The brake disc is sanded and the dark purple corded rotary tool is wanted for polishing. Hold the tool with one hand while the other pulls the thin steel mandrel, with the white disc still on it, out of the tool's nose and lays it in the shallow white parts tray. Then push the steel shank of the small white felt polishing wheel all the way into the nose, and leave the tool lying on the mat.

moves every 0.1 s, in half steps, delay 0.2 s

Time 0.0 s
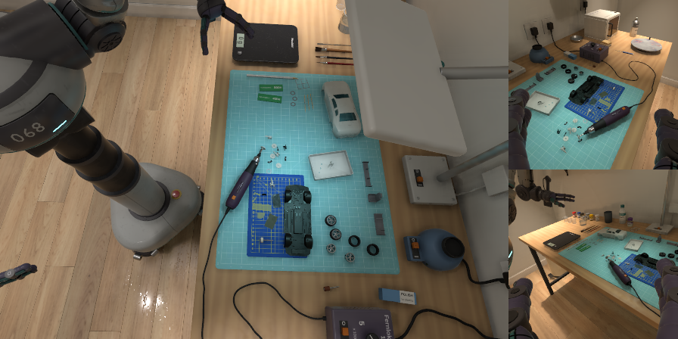C569 R421593262572518567568504426083t500450596i508549597m492549597e336576243 L491600358545532416411504454083t500550596i508451597m492451597e467542360

hold
R500504500 L500504500
R500512500e500514500 L500514500e500514500
R500526500e500528500 L500526500e498528498
R500538500e500540500 L500538500e498540498
R500548500e500546500 L500548500e503546504
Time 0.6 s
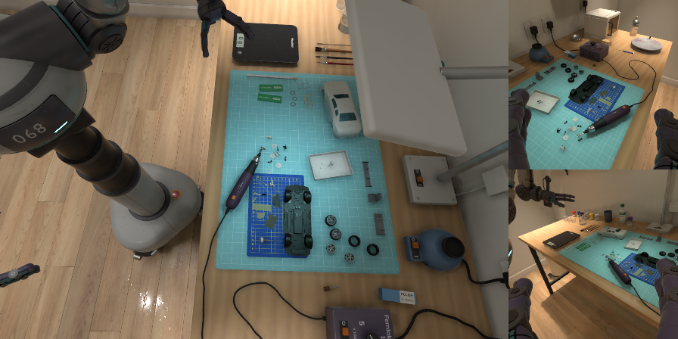C569 R421597262572518567568504426083t500450596i508549597m492549597e337579243 L491603358545532416411504454083t500550596i508451597m492451597e467545361

R500554500e502548498 L500554500e507550507
R500550500e500544500 L500548500e504546503
R500544500e500542500 L500542500e502542500
R500540500e500540500 L500540500e500542500
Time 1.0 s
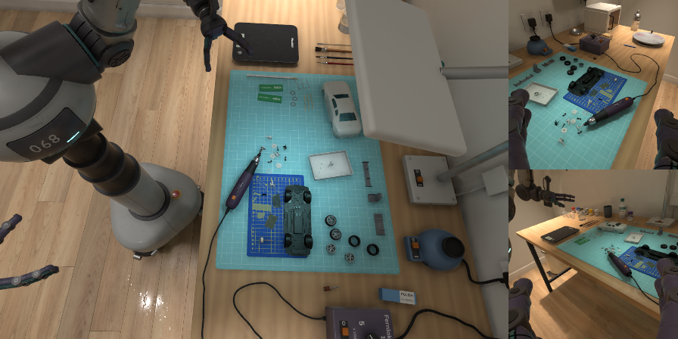C569 R421607261572518567568504426083t500450596i508549597m492549597e337588243 L491614358545532416411504454083t500550596i508451597m492451597e468555361

R500540500e500540500 L500542500e500542500
R500540500e500542500 L500540500e500542500
R498540502e498542500 L498538500e500540500
R498538500e498540500 L498538500e498538500
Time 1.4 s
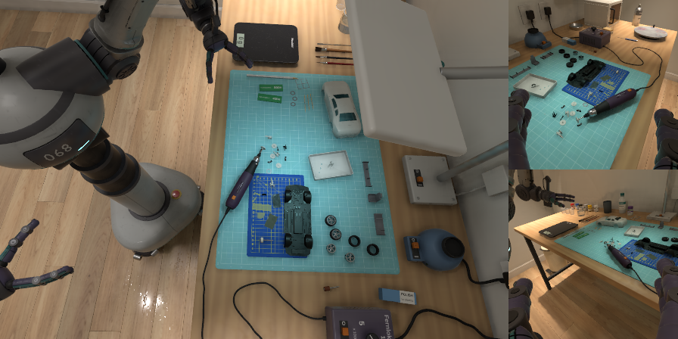C569 R421616261572518567568504426083t500450596i508549597m492549597e337597243 L491623358545532416411504454083t500550596i508451597m492451597e468564361

R500538500e500538500 L500538500e498540500
R500538500e500540500 L500538500e500540498
R500538500e500540500 L500540500e500540500
R500534500e500538500 L500534502e496538497
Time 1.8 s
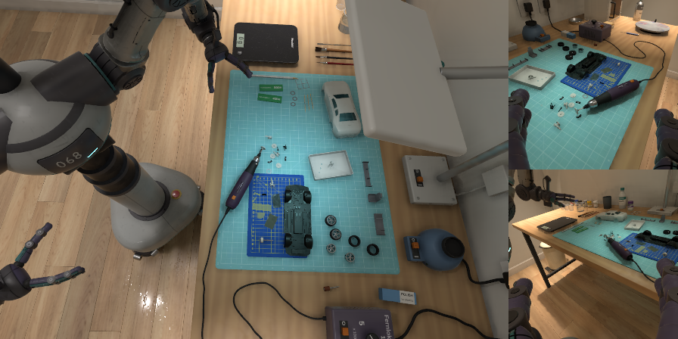C569 R421625262572518567568504426083t500450596i508549597m492549597e337606243 L491631358545532416411504454083t500550596i508451597m492451597e468572361

R500522500e500532502 L500522502e493530493
L500508500
hold
hold
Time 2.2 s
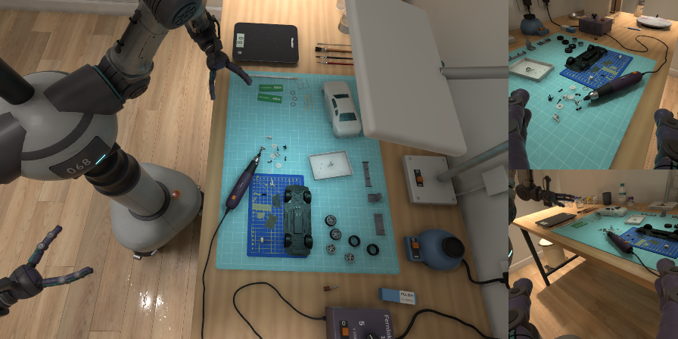C569 R421630261572518567568504426083t500450596i508549597m492549597e336612243 L491636358545532416411504454083t500550596i508451597m492451597e467578360

hold
hold
R520508512494498501500t500502500i500498500m500498500 L507506495500508500500t500498500i500502500m500502500
R542516525488496502500t500505500i500495500m500495500 L515512490498516500500t500494500i500506500m500506500
R563522534484496502500t500509500i500492500m500492500 L524518485496524501500t500491500i500509500m500509500
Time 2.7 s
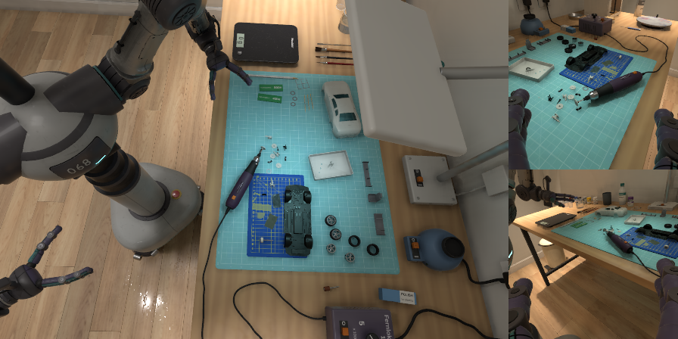C569 R421630262572519567568504426083t500450596i508549597m492549597e338611243 L491636358544532416411504455083t500550596i508451597m492451597e468579361

R574524541480494501500t500510500i500490500m500490500 L528520482496528501500t500490500i500510500m500510500
R583528546476492501500t500508501i500498501m500498501 L532524480496532503500t500490500i500511500m500511500
R587530549476492503500t500513501i500490501m500490501 L534524479496534503500t500492500i500511500m500511500
R587530549476494503500t500497499i500499499m500499499 L534524479496534501500t500493500i500511500m500511500
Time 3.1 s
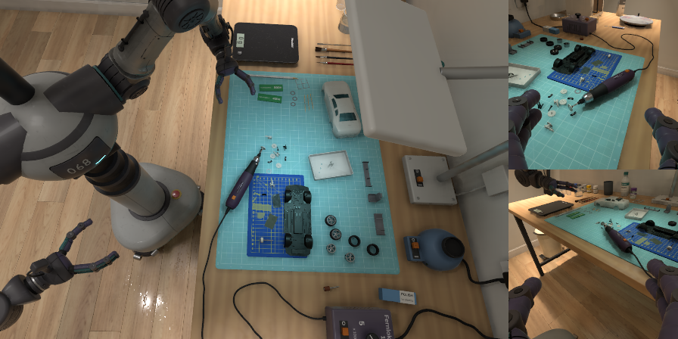C569 R435635269569528567571495430068t500460596i508540597m492540597e356605239 L496640354528530409404502472068t500540596i508461597m492461597e473583363

R585530549476494501500t500498499 L534524479496532501500t500494500i500511500m500511500
R585530549476494501500t500497499i500500499m500500499 L533524477496534503500t500494500i500511500m500511500e525536521
R587530547476494501500t500506500i500495500m500495500 L533524477496534503500t500494500i500510500m500510500e522538529
R587528549474492501500t500521499i500483500m500483500 L534524479496534501500t500493500i500505500m500505500e523544521
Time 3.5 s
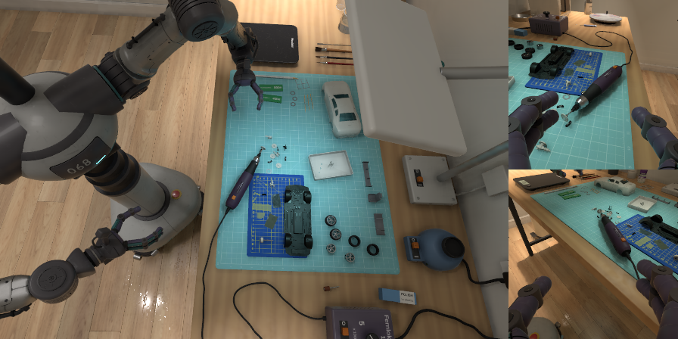C569 R454641279564541564575485435064t500462596i508537597m492537597e379602242 L503645350504527404400501496047t500532596i508473597m492473597e479591366

R587530549474492501500t500501500i500499500m500499500 L533526477496534501500t500492500i500504500m500504500e528552510
R587530549476494501500 L533526475496534501500e528558512
R585528547476494503500 L533524477496534501500t500495500e524562513
R581528546476494503500 L532522480496532501500t500497499i500503499m500503499e522568511
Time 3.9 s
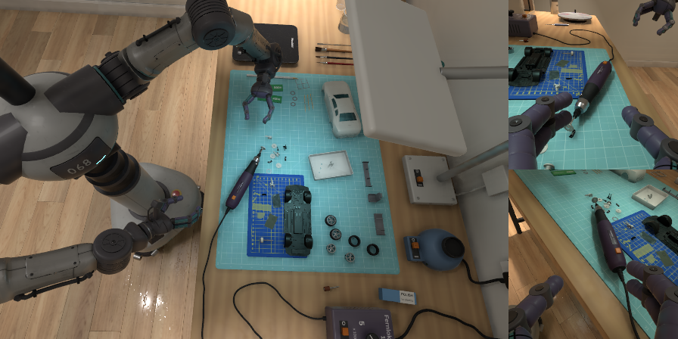C569 R471647288560553560578476442042t500474597i508527597m492527597e395601251 L509650345481525405402500519033t500525596i508480597m492480597e483598368

R574526543480494501500 L530518482496528501500t500491497i500507498m500507498e521572503
R561520534484494500500i500501500m500501500 L524514485496522501500t500498500i500501500m500501500e517566494
R546514524486496500500 L517512488498516500500i500498500m500498500e513554490
R524508515 Le507528493
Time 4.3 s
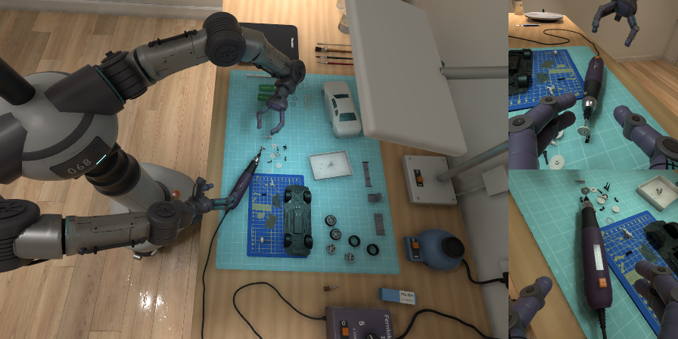C569 R490654299556564553581468452059t500464596i508534597m492534597e415607271 L516655340457522412410500544021t500517595i508485596m492485596e489616370

L502502498500502500500
L500498498
R500498498
R500500500t500502500i500499500m500499500
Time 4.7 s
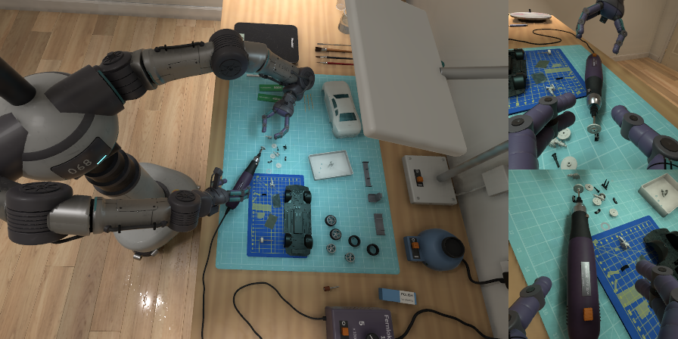C569 R494656301556566550582466454059t500464596i508535597m492535597e418610275 L517656339453521415413500548025t500519596i508482596m492482596e490620369

R502510502t500505500i500496500m500496500
R505520505500498500500
R507530507i500495500m500495500
R509534507500498500500i500495500m500495500e512540502
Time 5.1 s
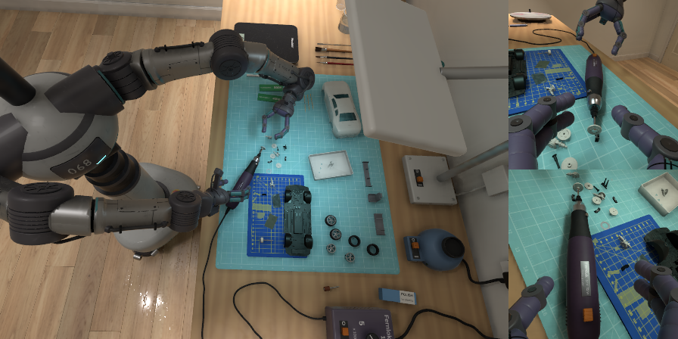C569 R495657301556566550582466454055t500467596i508533597m492533597e418610275 L517656339453521414412500548025t500519596i508482596m492482596e490620369

R509536507t500501500i500495500m500495500e510546499
R507534505500498500500t500502500i500495500m500495500e504546497
R503530506t500503500i500495500m500495500e504538499
R503522504i500495500m500495500e502530500
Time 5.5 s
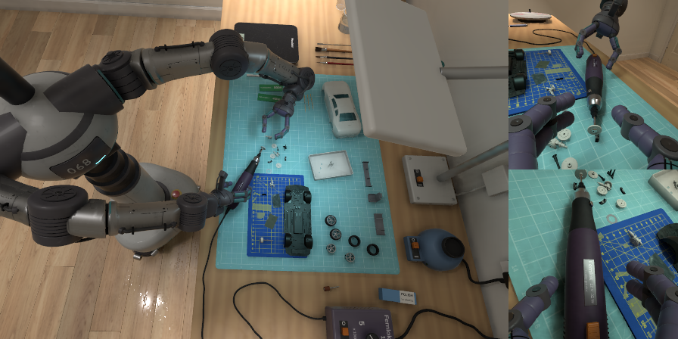C569 R496664303555566551583466456047t500469596i508528597m492528597e420618276 L517656339453521414412500548025t500519596i508482596m492482596e490620369

R502512502t500503500i500495500m500495500
Rt500503500i500495500m500495500
Rt500504500i500495500m500495500
Rt500505500i500495500m500495500
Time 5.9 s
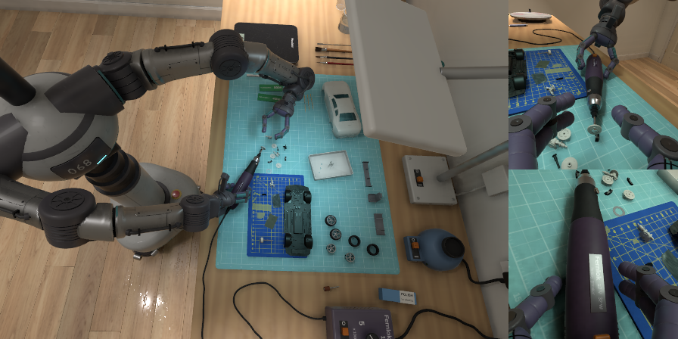C569 R497668303554566551583466456039t500472596i508522597m492522597e420625276 L517656339453521414412500548025t500519596i508482596m492482596e490620369

Rt500505500i500495500m500495500
Rt500505500i500494500m500494500
Rt500501500i500499500m500494500
Rt500507498i500495498m500495498
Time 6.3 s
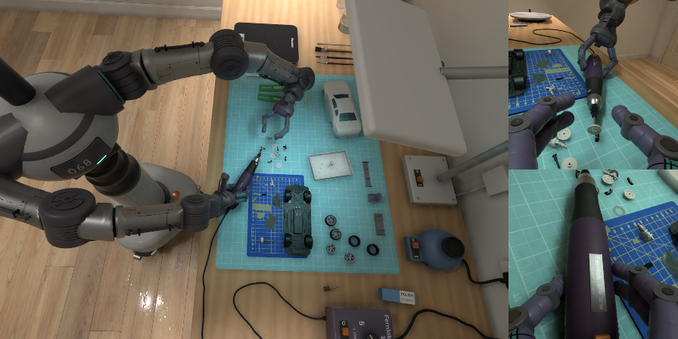C569 R497668303554566551583466456030t500476597i508518597m492517597e420625276 L517656339453521414412500548025t500519596i508482596m492482596e490620369

Rt500520493i500486495m500487495
Rt500531485i500477490m500479490
Rt500533482i500476488m500476488
Ri500475488m500475488
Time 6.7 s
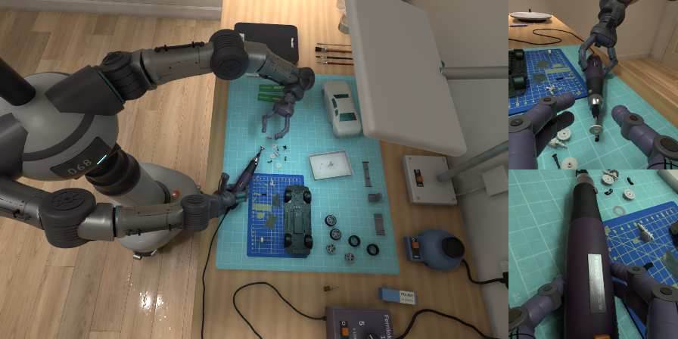C569 R497669303554566551583466456027t500478596i508516597m492515597e420625276 L517656339453521414412500548025t500519596i508482596m492482596e490620369

hold
Rt500530484
hold
R498498498
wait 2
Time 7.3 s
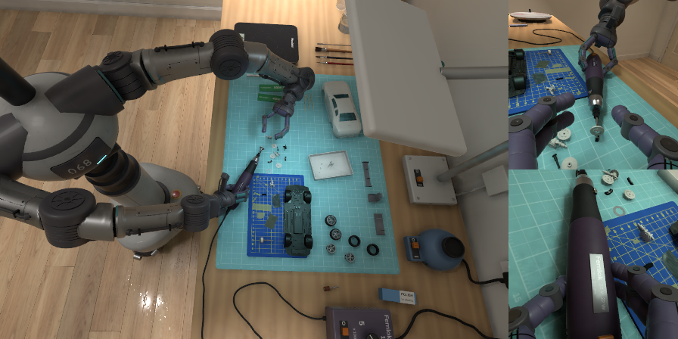C569 R497669303554566551583466456025t500479595i508516597m492515597e420625276 L517656339453521414412500548025t500519596i508482596m492482596e490620369

R500498500
hold
R498498500504500499500
R498494498510500497500
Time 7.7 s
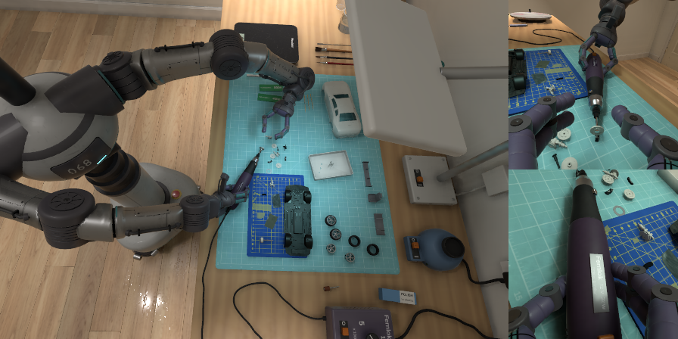C569 R497668303554566551583466456025t500479595i508516597m492515597e420624276 L517656339453521414412500548025t500519596i508482596m492482596e490620369

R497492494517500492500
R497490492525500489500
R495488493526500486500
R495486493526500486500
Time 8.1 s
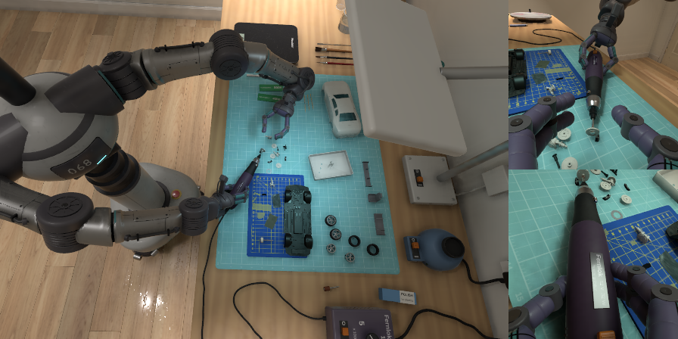C569 R497667303557559557582467453025t500479595i508516597m492515597e419627271 L517656339453521414412500548025t500519596i508482596m492482596e490620369

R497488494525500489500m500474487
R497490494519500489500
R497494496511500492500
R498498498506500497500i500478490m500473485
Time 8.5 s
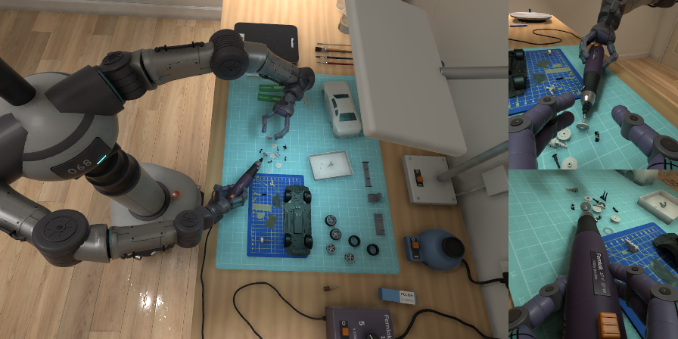C569 R496665302561544566579468448025t500479595i508515596m492516597e417631267 L517656339453521414412500548025t500519596i508482596m492482596e490620369

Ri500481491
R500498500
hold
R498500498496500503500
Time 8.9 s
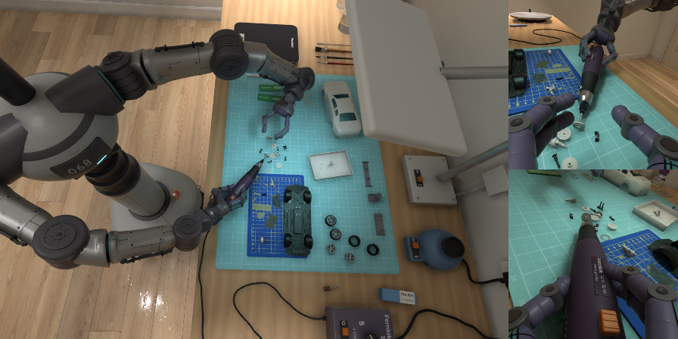C569 R496664301563538568578468446023t500480595i508512596m492516597e416633266 L517656339453521414412500548025t500519596i508482596m492482596e490620369

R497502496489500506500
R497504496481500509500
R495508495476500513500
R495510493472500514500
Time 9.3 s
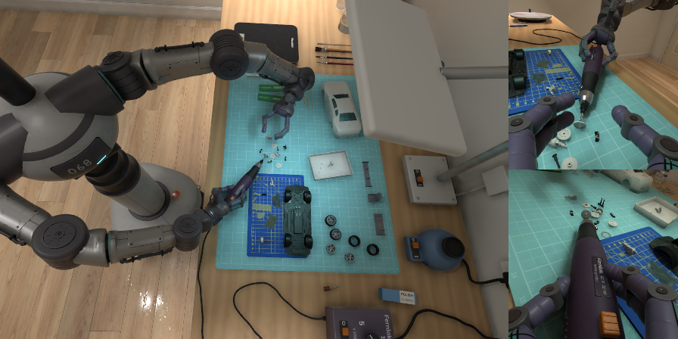C569 R496665301561544566579468448023t500480595i508512596m492516597e416630266 L517656339453521414412500548025t500519596i508482596m492482596e490620369

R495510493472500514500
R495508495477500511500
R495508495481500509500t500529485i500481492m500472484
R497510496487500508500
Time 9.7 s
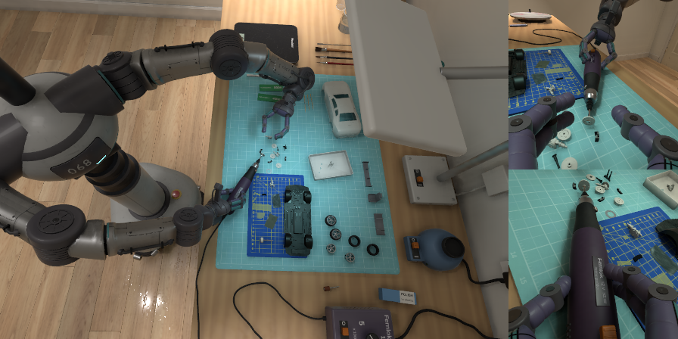C569 R495667299557561556582466454023t500480595i508513595m492516597e418623270 L517656339453521414412500548025t500519596i508482596m492482596e490620369

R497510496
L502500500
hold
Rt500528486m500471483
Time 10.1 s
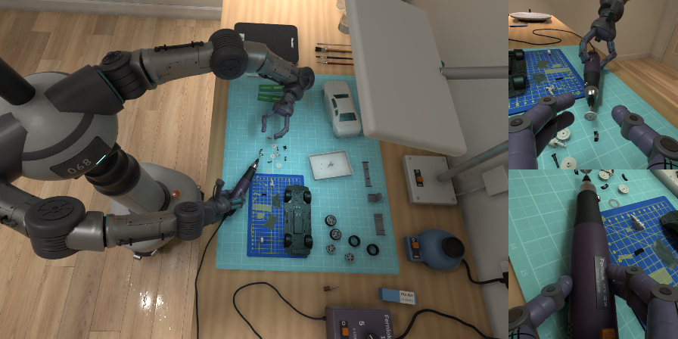C569 R495667299555566551583465456023t500481595i508514595m492517597e418622271 L517656339453521414412500548025t500519596i508482596m492482596e490620369

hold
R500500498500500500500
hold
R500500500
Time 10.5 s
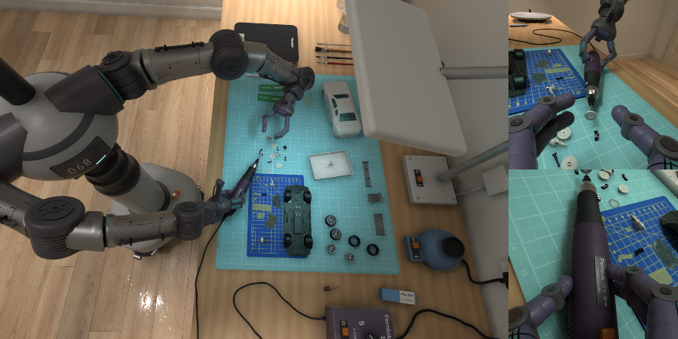C569 R495667299555566551583465456023t500481595i508514595m492517597e418622271 L517656339453521414412500548025t500519596i508482596m492482596e490620369

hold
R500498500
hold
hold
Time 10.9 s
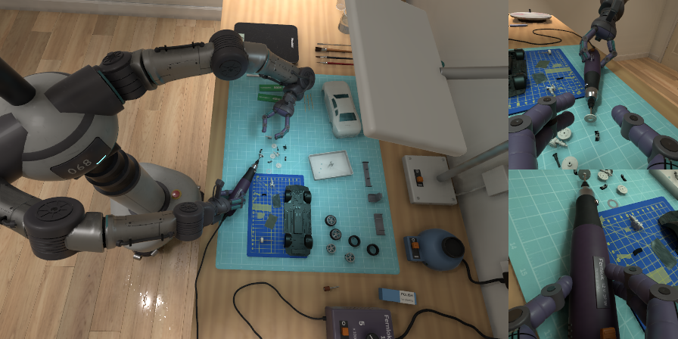C569 R495666299555566551583465456023t500481595i508513595m492517597e418621271 L517656339453521414412500548025t500519596i508482596m492482596e490620369

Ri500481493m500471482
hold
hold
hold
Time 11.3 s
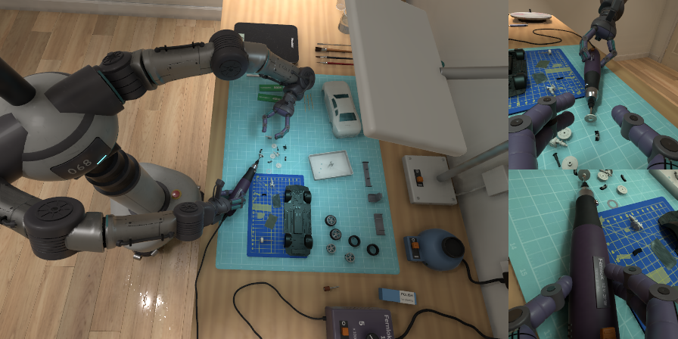C569 R495666299555566552583465456023t500481595i508513596m492517597e418621271 L517656339453521414412500548025t500519596i508482596m492482596e490620369

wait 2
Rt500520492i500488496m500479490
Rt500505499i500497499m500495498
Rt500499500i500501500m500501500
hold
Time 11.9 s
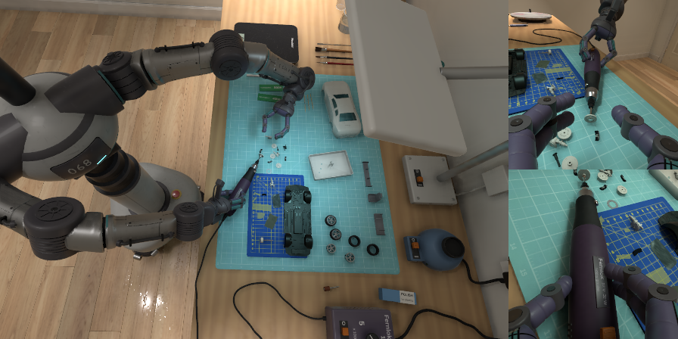C569 R495666299555566552583465456023t500480595i508513596m492517597e418621271 L517656339453521414412500548025t500519596i508482596m492482596e490620369

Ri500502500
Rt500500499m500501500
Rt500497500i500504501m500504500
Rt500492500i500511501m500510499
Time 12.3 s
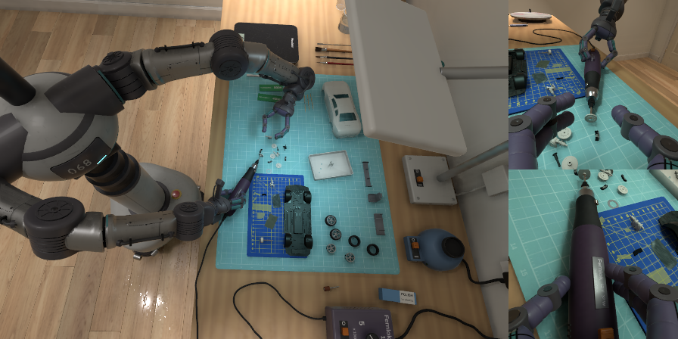C569 R495666299555566552583465456026t500478595i508514596m492518598e418621271 L517656339453521414412500548025t500519596i508482596m492482596e490620369

Rt500492501m500508499
Rt500496500i500508500m500505499
Rt500500501i500504500
Rt500502500
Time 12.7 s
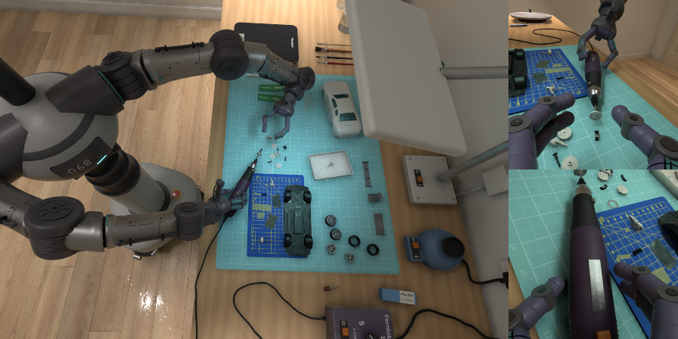C569 R495666299555566551583465456040t500472595i508522597m492525597e418621271 L517656339453521414412500548025t500519596i508482596m492482596e490620369

Ri500502500
Ri500501500
R500502500
R501508504
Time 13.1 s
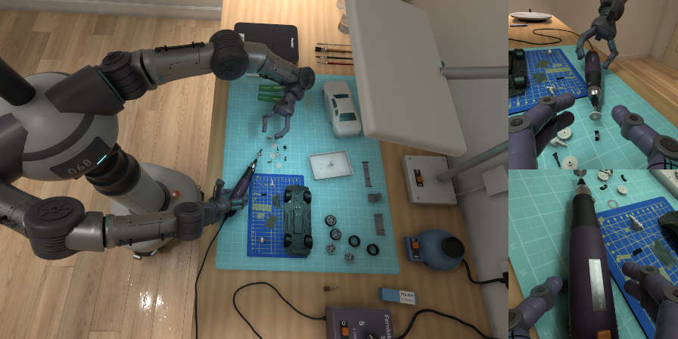C569 R495666299555566551583465456042t500473596i508526597m492527597e418621271 L517656339453521414412500548025t500519596i508482596m492482596e490620369

R503512510500500502500
R506508515
R508502517
R508500517
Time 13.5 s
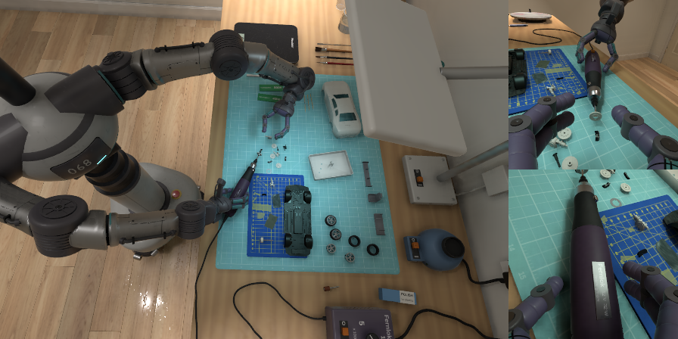C569 R496668301554566551583466456042t500473596i508526597m492527597e419623273 L517656339453521414412500548025t500519596i508482596m492482596e490620369

R506500513
hold
hold
R503500510503494496500t500501500i500499500m500499500
